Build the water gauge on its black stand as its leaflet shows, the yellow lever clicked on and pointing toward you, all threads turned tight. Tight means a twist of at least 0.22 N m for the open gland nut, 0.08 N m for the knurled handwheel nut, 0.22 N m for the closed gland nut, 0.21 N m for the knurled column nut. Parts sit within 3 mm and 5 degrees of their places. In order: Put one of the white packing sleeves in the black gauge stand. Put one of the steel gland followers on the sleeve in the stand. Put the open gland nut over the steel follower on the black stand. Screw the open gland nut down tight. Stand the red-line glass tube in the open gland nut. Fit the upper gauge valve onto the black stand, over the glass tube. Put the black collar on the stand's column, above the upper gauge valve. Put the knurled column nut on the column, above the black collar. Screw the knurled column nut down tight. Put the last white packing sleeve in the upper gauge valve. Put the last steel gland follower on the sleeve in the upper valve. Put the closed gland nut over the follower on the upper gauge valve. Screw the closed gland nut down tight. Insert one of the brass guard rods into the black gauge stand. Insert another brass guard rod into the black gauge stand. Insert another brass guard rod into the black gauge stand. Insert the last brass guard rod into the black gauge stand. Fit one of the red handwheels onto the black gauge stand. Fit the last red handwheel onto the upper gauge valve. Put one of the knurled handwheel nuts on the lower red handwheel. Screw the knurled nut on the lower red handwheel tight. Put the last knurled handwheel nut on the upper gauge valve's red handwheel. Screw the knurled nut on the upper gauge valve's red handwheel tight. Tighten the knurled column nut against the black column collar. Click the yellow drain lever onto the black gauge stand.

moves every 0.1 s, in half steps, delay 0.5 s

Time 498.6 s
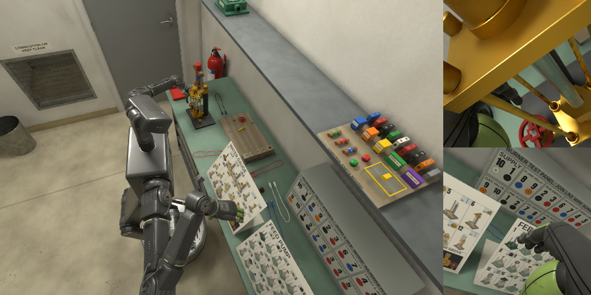C553 R515731333500600500598500519096t515488623i521606624m504606625r487607622l472604602e462717266 L459798576500600500410500457064t515493624i524414625m506413625r490460566l479461560e383742516

L501494498t500501500i500499500m500499500
L500474500
L500448500
L501420498
L503400497
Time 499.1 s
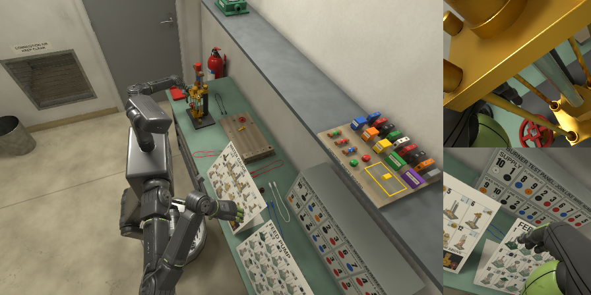C553 R515731333500600500598500519096t515488623i521606624m504606625r487607622l472604602e461717266 L460798576500600500410500457064t515493624i524414625m506413625r490460566l479461560e382737517

L501392498e503492503
L501390498
L504392498500498500500
L507394498
L520396496500496500500
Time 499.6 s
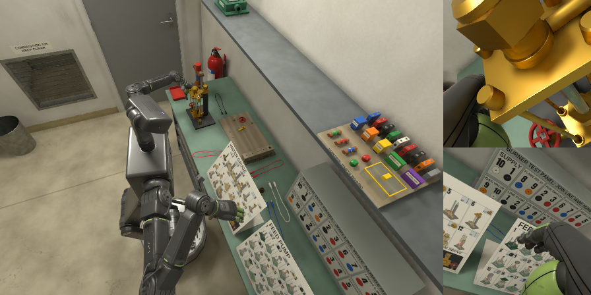C553 R515731333500600500598500519096t515488623i521606624m504606625r487607622l472604602e461717266 L460784576500600500410500457065t515493624i524413625m506413625r490460566l479461560e381735517

L538404490500494500500
L565430482500490503500
L589456479500484503500
L602478477502482501500
L603496475500482500500
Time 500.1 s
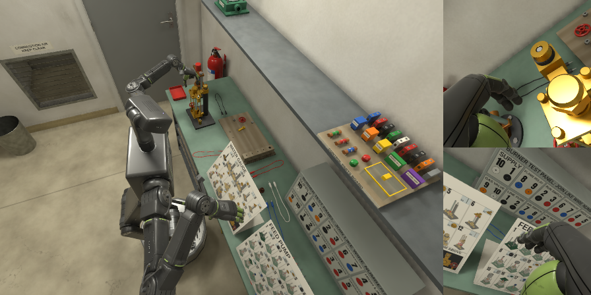C553 R515731333500600500598500519096t515488623i521606624m504606625r487607622l472604602e462717266 L460755576501600500410501456066t515493624i524413625m506413625r490460566l479461560e386730520

L602512474500482500500
L597526476501480498500
L591542478501482498500
L584556480502484501500
L577568482503486500500
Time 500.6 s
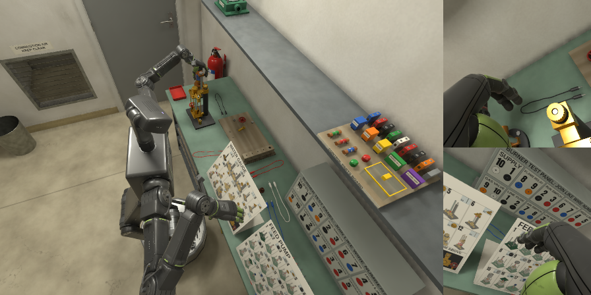C553 R515731333500600500598500519096t515488623i521606624m504606625r487607622l472604602e462717266 L481742571500600500417500445066t515493624i524413625m506413625r490460566l479461560e402725527

L571574482501488498500
L565576482501488498500
L564578484501486498500e557508501
Re497496500 L564578484501486498500e562508498
L564576484501488498500e568512495
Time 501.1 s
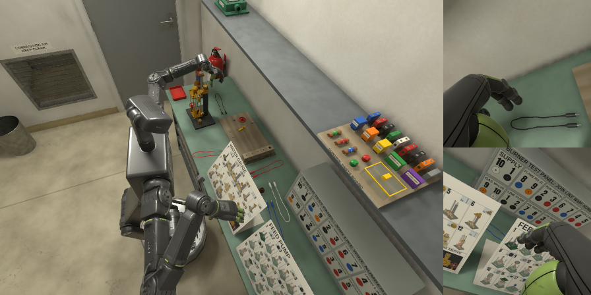C553 R515731333500600500598500519096t515488623i521606624m504606625r487607622l472604602e462717266 L507753565499600500427499432066t515493624i524413625m506413625r490460566l479461560e419724531

L565578482500488500500
L564576484500488500500
L565576482503488500500
L564576484503488500500
L564576484501488498500
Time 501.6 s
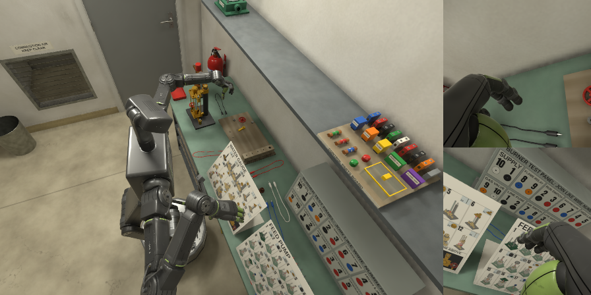C553 R515731333500600499598500519096t515488623i521606624m504606625r487607622l472604602e461717266 L526775561500600500436500423066t515493624i524413625m506413625r490460566l479461560e435727530

L561574484501488498500
L549558486501490498500
L532538491501494498500
L515516495
hold
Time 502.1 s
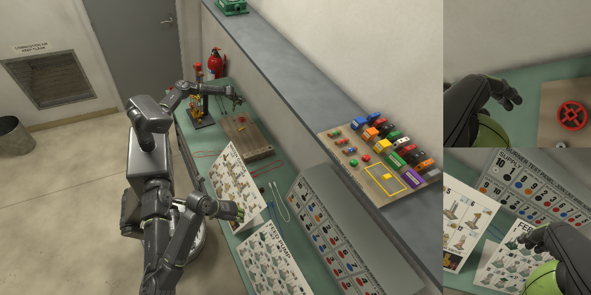C553 R516731333500600500598500519096t515488623i521606624m504606625r487607622l472604602e461717266 L544798557499600500445499416066t515493624i524413625m506413625r490460566l479461560e458736523

hold
hold
hold
hold
L497498500
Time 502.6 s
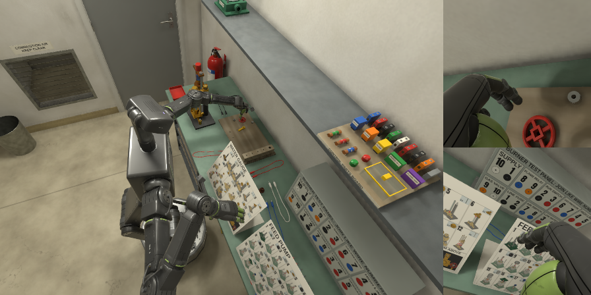C553 R516731333500600500598500519096t515488623i521606624m504606625r487607622l472604602e461717266 L555810554500600500450500413066t515493624i524413625m506413625r490460566l479461560e469742516

hold
hold
L497496500
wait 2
L500510500
L501522498
L503536497500502500500
L501542498e520518483
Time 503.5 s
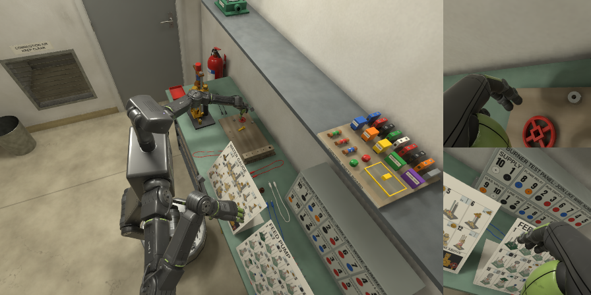C553 R515731333500600500598500519096t515488623i521606624m504606625r487607622l472604602e461717266 L554810554500600500450500413066t515493624i524413625m506413625r490460566l479461560e468742516

L500536500
L500522500
L498510499
L497502497
hold
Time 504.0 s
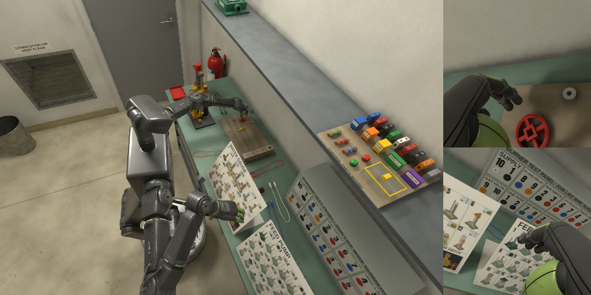C553 R515731333500600500598500519096t515488623i521606624m504606625r487607622l472604602e461717266 L555817554500600500450500414066t515493624i524413625m506413625r490460566l479461560e471745513

hold
L498500499
hold
hold
L498500499
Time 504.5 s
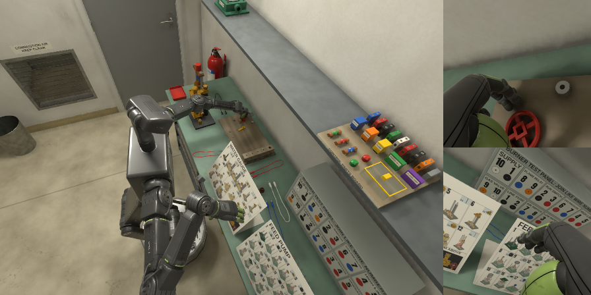C553 R515731333500600500598500519096t515488623i521606624m504606625r487607622l472604602e461717266 L555821554500600500450500414066t515493624i524413625m506413625r490460566l479461560e472747512

hold
L498498499m501500500
L498496499
Lt500495500i500505500m500505500
hold
Li500505500m500505500
Lt500496500i500505500m500505500
Lt500496500i500505500m500505500
Lt500496500i500505500m500505500
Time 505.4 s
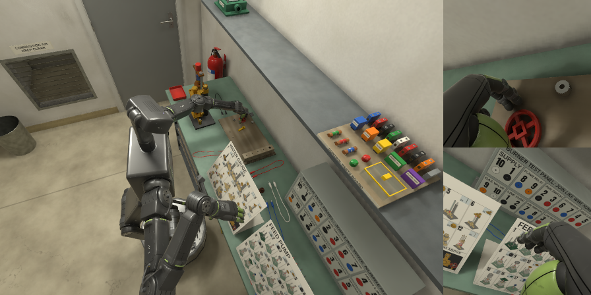C553 R516731333500600500598500519096t515488623i521606624m504606625r487607622l472604602e461717266 L555821554500600500450500414064t515493624i524413625m507413625r490460566l479461560e473747512

Lt500501500i500505500m500500501
Li500505500m500499500
Lt500497500i500501500m500502500
Lt501488499i499503500m500505499r500500498l500499498
Lt502481498i499505499m500509498r500500497l500500497
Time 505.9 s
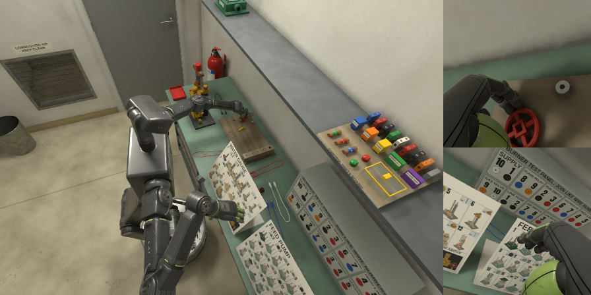C553 R515731333500600500598500519096t515488623i521606624m504606625r487607622l472604602e461717266 L555821554500600500450500414051t515487624i524421625m506421625r490460566l479461560e473747512

Lt502481498i499508499l501500497
L498494499t501481497i499510498m500510497r500500497l501500497
L497488500r500500497
L497480500m500510498l500500498
L498472499r500500497l500500498
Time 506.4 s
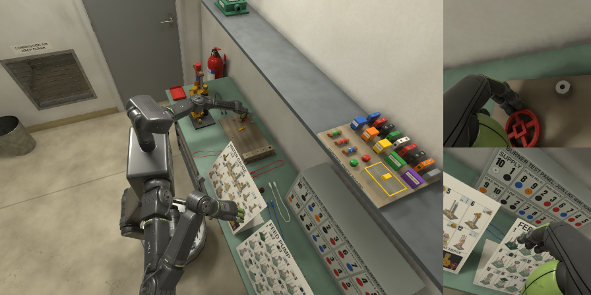C553 R515731333500600500598500519096t515488623i521606624m504606625r487607622l472604602e461717266 L555821554500600500450500414049t515486624i524423626m506421626r490460564l479461558e473747512

L498464499
L497456500r499500497l500499498
L497462500
hold
Lr500499499l500499499
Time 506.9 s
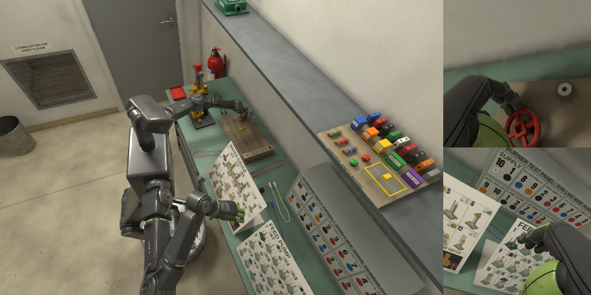C553 R515731333500600500598500519096t515488623i521606624m504606625r487607622l472604602e461717266 L555817554500600500450500414048t515486624i524424625m506422625r491460560l479461555e471745513

hold
hold
L498496499r500499499l500499499
hold
hold
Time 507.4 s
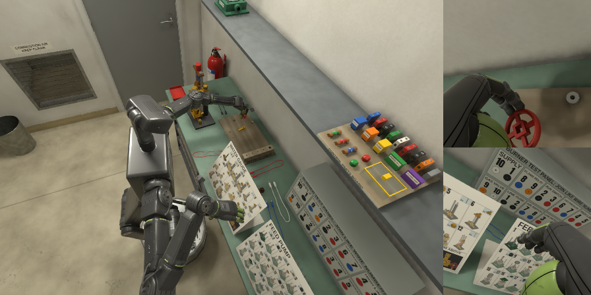C553 R515731333500600500598500519096t515488623i521606624m504606625r487607622l472604602e461717266 L555811554500600500450500414048t515486624i524424625m506422625r490459557l478459552e470742515

L497496497r500498499
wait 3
L486480498500504500500
L470458495500506500500
L451436492500508500500
L444424489500512500500e424458543
L440418490500512500500e423456537
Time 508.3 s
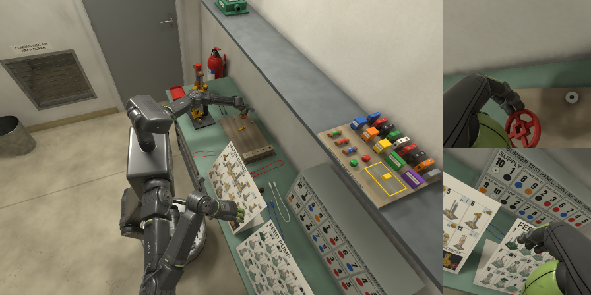C553 R515731333500600500598500519096t515488623i521606624m504606625r487607622l472604602e461717266 L555811554500600500450500414048t515486624i524424625m506422625r490457556l478458551e469742516

L440418487497512500500
L440420487499512502500
L441418489499514502500
L441418489499514502500
L440418487499512502500
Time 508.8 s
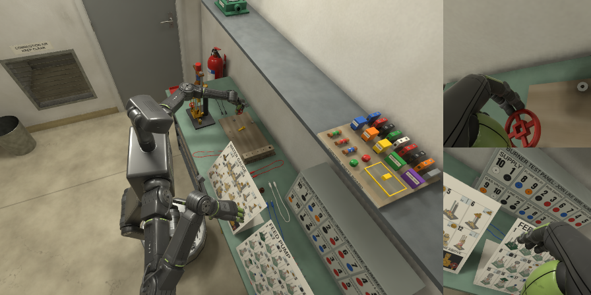C553 R515731333500600500598500519096t515488623i521606624m504606625r487607622l472604602e461717266 L543794552501600501442501418048t515486624i524424625m506422625r490457556l478458551e452733526

L440418487497512500500
L440418487497512500500
L437420488499514502500
L434424488499514502500
L425434486499516502500
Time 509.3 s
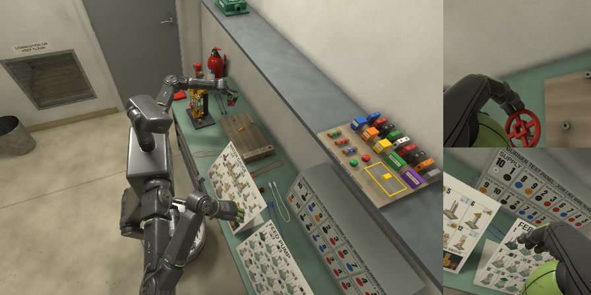C553 R515731333500600500598500519096t515488623i521606624m504606625r487607622l472604602e461717266 L527772549500600501433501426048t515486624i524424625m506422625r490457556l478458551e432726531

L418444485499518502500
L409460483498518499500
L404476483498520499500e412514480
Re500502500 L402486482499522502500e414524468
L405494481499520502500e422524467
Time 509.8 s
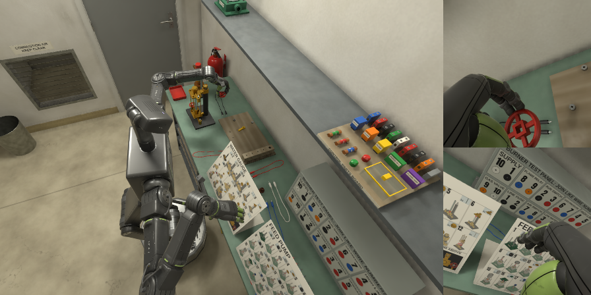C553 R515731333500600500598500519096t515488623i521606624m504606625r487607622l472604602e461717266 L509752546500600500424500435048t515486624i524424625m506422625r490457556l478458551e416724530

L425498486499516502500
L450500491499512502500
L476498495
hold
hold
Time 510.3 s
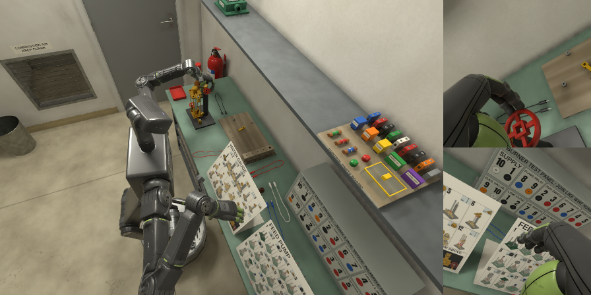C553 R515731333500600500598500519096t515488623i521606624m504606625r487607622l472604602e461717266 L483746542500600501413501450048t515486624i524424625m506422625r490457556l478458551e392729524

hold
hold
hold
L501500498
L503500500
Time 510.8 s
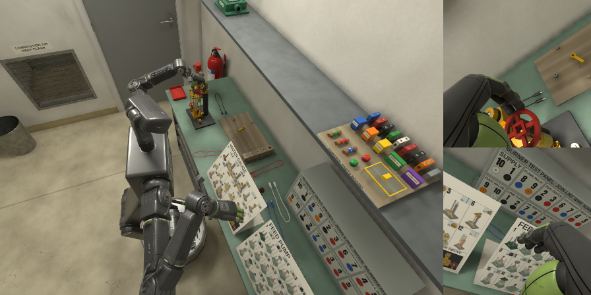C553 R515731333500600500598500519096t515488623i521606624m504606625r487607622l472604602e462717266 L476746540500600500411500455048t515486624i524424625m506422625r490457556l478458551e386730520

hold
hold
hold
L497508497500502500500
L494516498500506500500
L491516498500506500500
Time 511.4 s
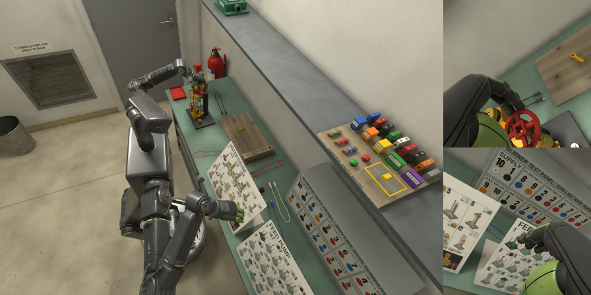C553 R515731333500600500598500519096t515488623i521606624m504606625r487607622l472604602e462717266 L476746541500600500411500455048t515486624i524424625m506422625r490457556l478458551e386730521

L494512498500506500500
L497506497
L498502499
hold
hold
L501502498
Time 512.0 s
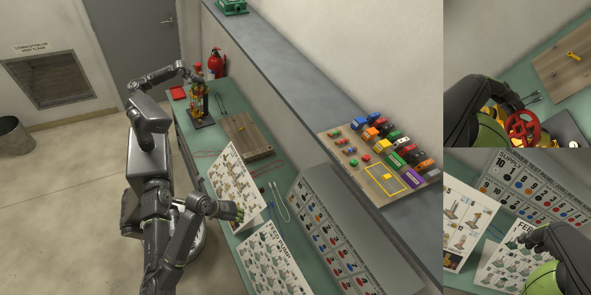C553 R515731333500600500598500519096t515488623i521606624m504606625r487607622l472604602e462717266 L475749540500600500409500458048t515486624i524424625m506422625r490457556l478458551e384731519

L501506498
L500506500
L502504501
hold
L501500498
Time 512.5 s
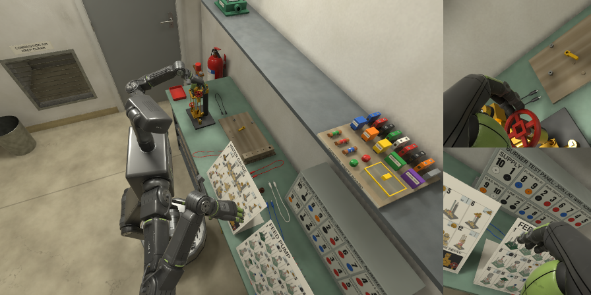C553 R515731333500600500598500519096t515488623i521606624m504606625r487607622l472604602e462717266 L474750540500600500409500459048t515486624i524424625m506422625r490457556l478458551e383731519

hold
hold
L501504498
L501508498
L500508500
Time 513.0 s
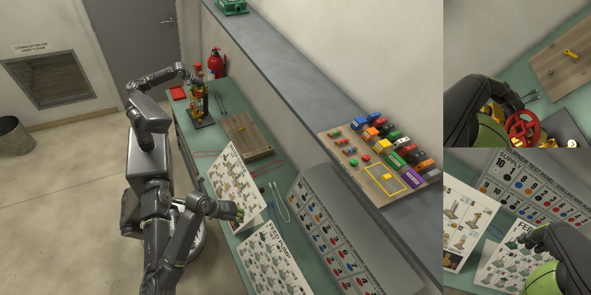C553 R515731333500600500598500519096t515488623i521606624m504606625r487607622l472604602e462717266 L475752540500600500409500459048t515486624i524424625m506422625r490457556l478458551e383731518

L500508500
hold
L498504499500498500500
hold
L500504500
hold
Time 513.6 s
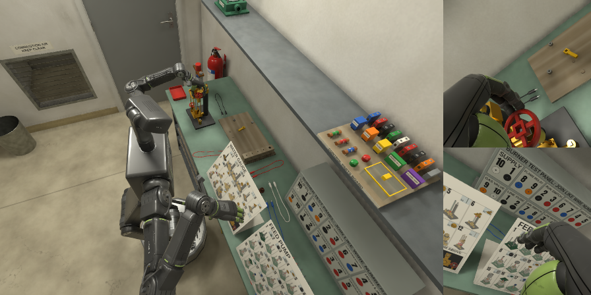C553 R515731333500600500598500519096t515488623i521606624m504606625r487607622l472604602e462717266 L475754540500600500409500459048t515486624i524424625m506422625r490457556l478458551e382731518

L500504500499492502500
L502504501500488500500
L500504503500494500500
L497504500499504502500
L497504500499514502500
L497504500500518500500
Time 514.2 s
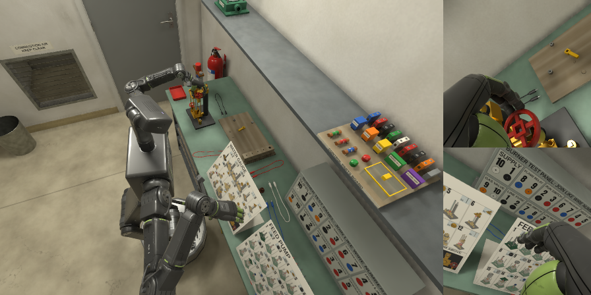C553 R515731333500600500598500519096t515488623i521606624m504606625r487607622l472604602e462717266 L475754540500600500409500458048t514486624i524424625m506422625r490457556l478458551e382731518

L500500500498512499500
L501498498
L503498497500492500500e502506501
L503498497502482501500
L504498498502484501500
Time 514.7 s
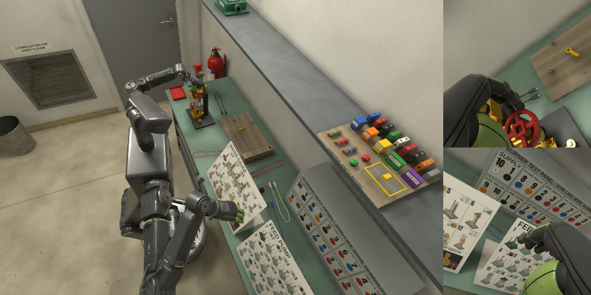C553 R515731333500600500598500519096t515488623i521606624m504606625r487607622l472604602e462717266 L474754540500600500408500460048t515486624i524424625m507422625r490457556l478458551e382731518

L503498500500490500500
L502498501500502500500
L502498501501510498500
L502498501501510498500
L499498502500504500500t500481497i500508499m499509498
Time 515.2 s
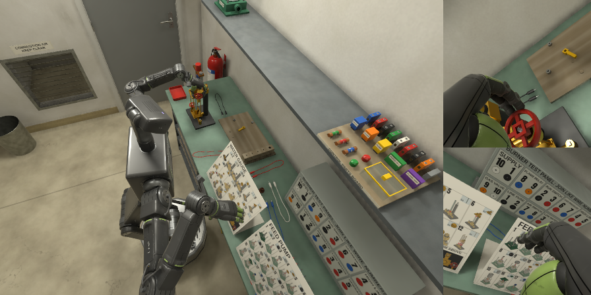C553 R515731333500600500598500519096t515488623i521606624m504606625r487607622l472604602e461717266 L475754540500600500410500456048t515486624i524424625m507422625r490457556l478458551e382731518

hold
hold
L500504500
L500510500
L500510500
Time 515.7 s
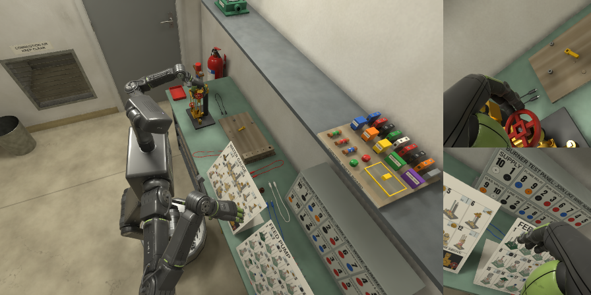C553 R515731333500600500598500519096t515488623i521606624m504606625r487607622l472604602e461717266 L475754540500600501409501459048t515486624i524424625m507423625r490457556l478458551e382731518

L502508501
L502506501
hold
hold
L502500501
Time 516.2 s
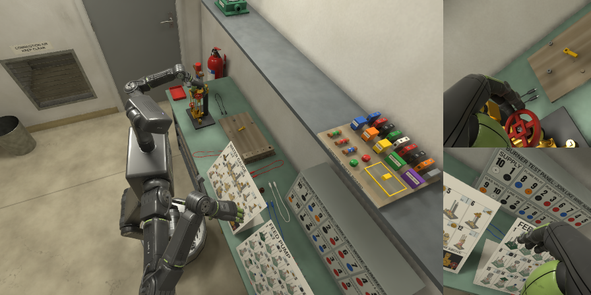C553 R515731333500600500598500519096t515488623i521606624m504606625r487607622l472604602e461717266 L475756540500600500409500459048t515486624i525424625m506422625r490457556l478458551e381731517

Lt500486498i499506499m500507498
L502498501t500495500i500502500m500502500
Lt500501500i500499500m500499500
Lt500503500i500497500m500497500
Lt500504500i500495500m500495500
Lt500507500i500490500m500492500r500502504l501502502
Lt500505500i499492500l500501503
Lt500502500r500502507l501502506
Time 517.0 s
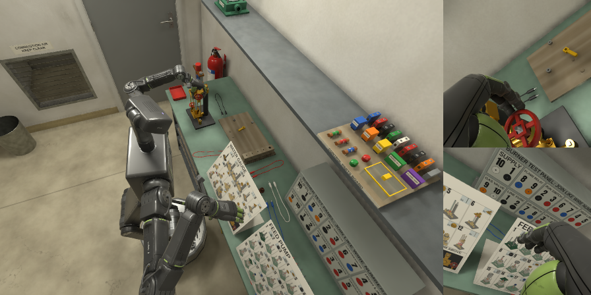C553 R515731333500600500598500519096t515488623i521606624m504606625r487607622l472604602e461717266 L475756540500600500409500459050t515488625i525424625m506422625r490457556l478458551e381731517

Lt500499500m500499500
L500490497r500500503l500501502
L500478497r500500502l500500502
L501468498r500500502
L503462500
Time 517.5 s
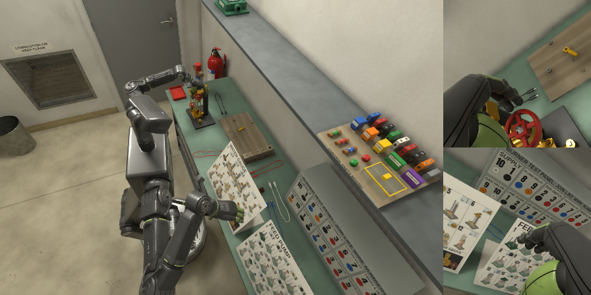C553 R515731333500600500598500519096t515488623i521606624m504606625r487607622l472604602e461717266 L475756540500600500409500459065t515494624i524414625m506414625r490459560l478460554e381731517

L501468498r500500502l500500502
L501478498
L500488500
hold
hold
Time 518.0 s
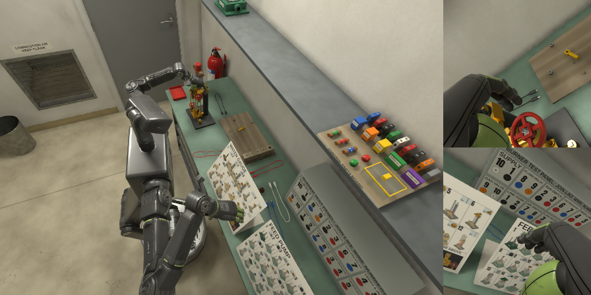C553 R515731333500600500598500519096t515488623i521606624m504606625r487607622l472604602e461717266 L475750540500600500409500459064t515493625i524414625m506414625r490459565l478461558e383730519

L514494502500492500500t500495500i500506500m500506500
L530488505500482500500t500488500i500512500m500512500e530496518
L544484507500472500500i500512500m500512500e549490526
L556482509500464500500t500489500i500512500m500512500e559484530
L559482508502462501500t500490500i500505500m500505500e572482530
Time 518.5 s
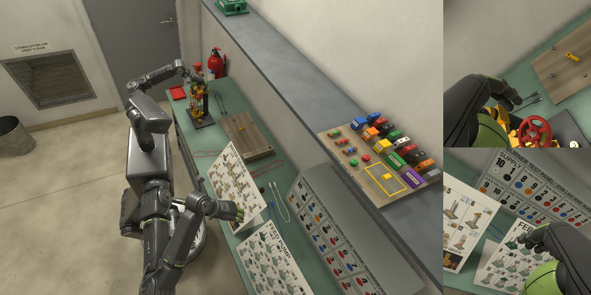C553 R515731333500600500598500519096t515488623i521606624m504606625r487607622l472604602e461717266 L475747540500600500409500459064t515493625i524414625m506414625r490459566l478461560e384730519

L557480510502464501500i500505500m500505500
L557482510502464501500t500497500i500504500m500504500
L556492509502462501500i500502500m500502500
L556512509501462498500t501493498i500504499m500504498r500500499l501500499
L556536509501464498500t500496499i500502500m500502499r500501500l501500500
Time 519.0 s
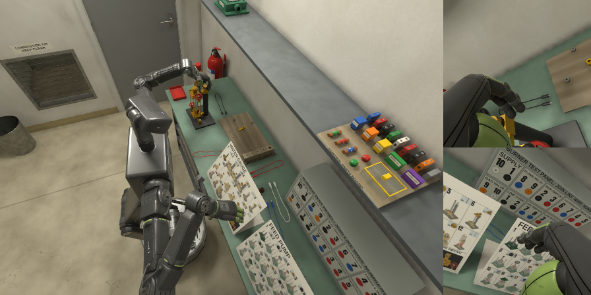C553 R515731333500600500598500519096t515488623i521606624m504606625r487607622l472604602e461717266 L487744542500600500423500436035t515479625i524429625m506429625r490459566l478461560e398727526

L552562508502466501500t501491498i500504499m500504499r500500498l501500498
L549580508502468501500t501489497i499505499m500505499r500500497l500500497
L547586509501468498500t500504501i500499500m500498501r500500501l500500501
L547586509501466498500t499507502i500497501l500500502
L549586508503466500500r500500502l500500502
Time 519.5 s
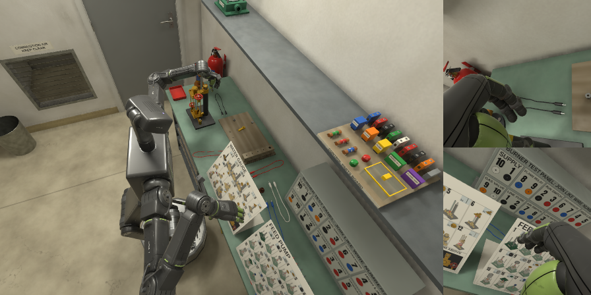C553 R515731333500600500598500519096t515488623i521606624m504606625r487607622l472604602e461717266 L503745545500600500450500413022t515471624i524434625m506434624r490459565l479461559e418723530

L549586508503468500500e570516492
L549586508501468498500e573520486
L547584509501468498500e577524482
L546586508501468498500
L547584506501468498500
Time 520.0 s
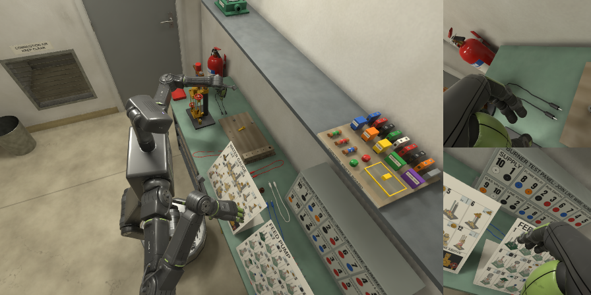C553 R515731333500600500598500519096t515488623i521606624m504606625r487607622l472604602e461717266 L517769548499600500480500402024t515472624i523433625m506433625r490460566l479461560e435727530

L547584506501468498500
L546582508503470500500
L536566507503474500500
L526542504501482498500
L511518502
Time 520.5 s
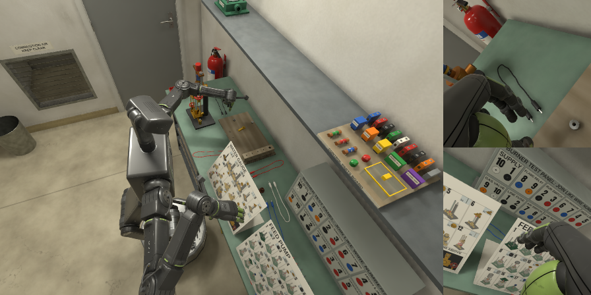C553 R515731333500600500598500519096t515488623i521606624m504606625r487607622l472604602e461716266 L530794550500600500510500401026t515473625i523433625m506432625r490460566l479461560e456734524

hold
L496496502500500500500
L497496500
hold
L500500497
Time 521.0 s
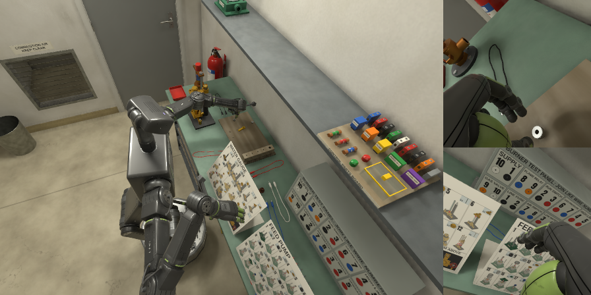C553 R516731333500600500598500519096t515488623i521606624m504606625r487607622l472604602e461717266 L540810552500600500530500405026t515473625i523433625m506432625r490460566l479461560e473743513

L498510499
L499522502
L497534503
L497542503
L499538502
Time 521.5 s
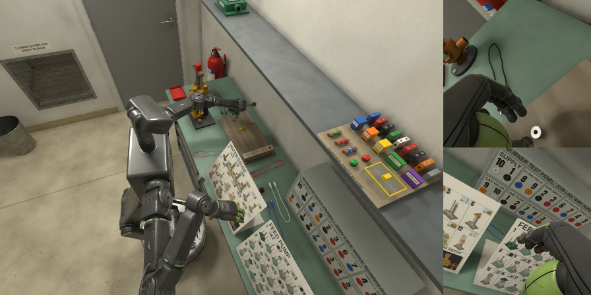C553 R515731333500600500598500519096t515488623i521606624m504606625r487607622l472604602e461717266 L540810552500600500530500405026t515473625i523433625m506432625r490460566l479461560e473743513

L500526500
hold
L497500500
hold
hold
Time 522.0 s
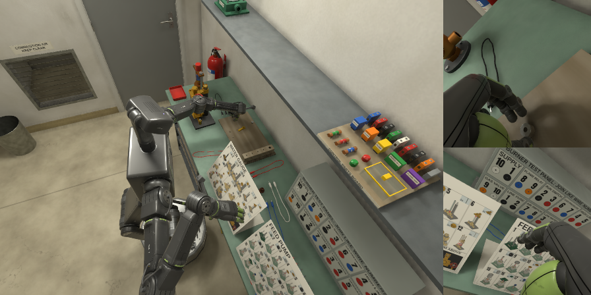C553 R515731333500600500598500519096t515488623i521606624m504606625r487607622l472604602e461717266 L540820552500600500530500405026t515473625i523433625m506432625r490460566l479461560e476748509

L497500500
L497502500
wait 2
L496500499
L494496500
hold
L497498500
hold
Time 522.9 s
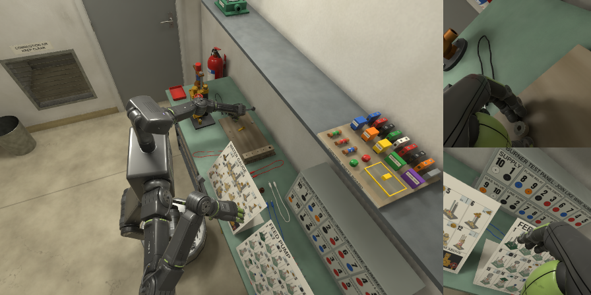C553 R515731333500600500598500519096t515488623i521606624m504606625r487607622l472604602e461717266 L540821552500600500530500405026t515474625i523433625m506432625r490460566l479461560e476749508

Lt500494500i500505500m500505500
hold
Lt500494500i500505500m500505500
Lt500495500i500505500m500505500
Lt500495500i500505500m500505500
Lt500495500i500505500m500505500
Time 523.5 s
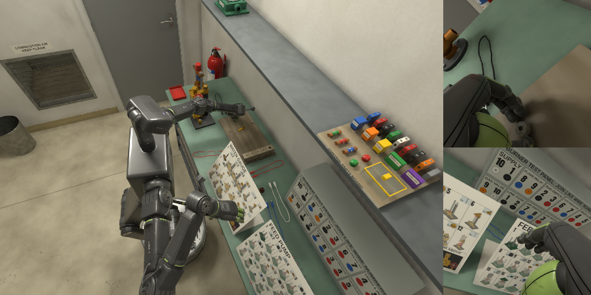C553 R515731333500600500598500519096t515488623i521606624m504606625r487607622l472604602e461717266 L539821553500600500530500405026t515473625i523433625m506432625r490460566l479461560e476749509

Lt500497499i500501499m500501499
Lt501491497i499504498m500503498r500500499l500500499
Lt501484494i499507497m500506496r500500497l500500497
Lt502480493i498509497m500509496
Lr500500497l501500497
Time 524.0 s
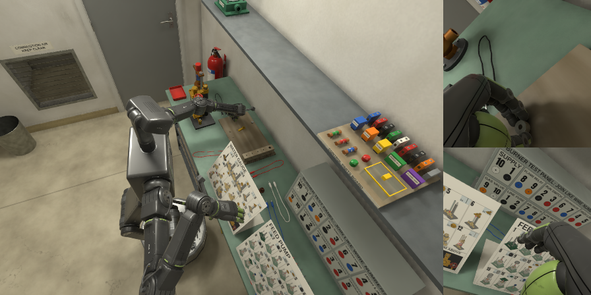C553 R515731333500600500598500519096t515488623i521606624m504606625r487607622l472604602e461717266 L539821552500600500530500405012t515467625i524441626m506440626r490460566l479461560e476749509

L497492500i498510497r500500497l501499498
L497484500l501499498
L498476499r499500497l500500498
L498468499t501482493l500500498e495478509
L497460500r500500497l500500498
